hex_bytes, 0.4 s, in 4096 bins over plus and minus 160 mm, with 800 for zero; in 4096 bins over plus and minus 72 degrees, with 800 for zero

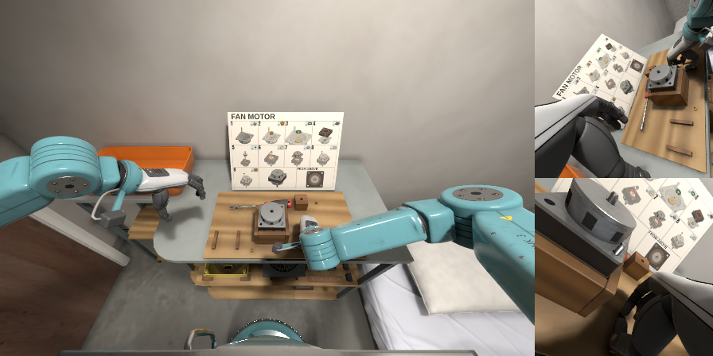R 113 557 247, -1 100 0, 23 0 97, 1, tips 18 35 106, 19 57 107, 7 44 67. L -207 373 254, 0 100 -1, -64 0 -77, 75, tips 15 -2 124, 24 -92 126, 6 -92 125. Base. Head 0 47. Camera 575, 0 73 68, 100 0 0

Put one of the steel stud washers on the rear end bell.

8118036448037FC5D4FFF8008008008027EF7FD8008017EE800800800800800800390800800800800800800800800800800800800800800
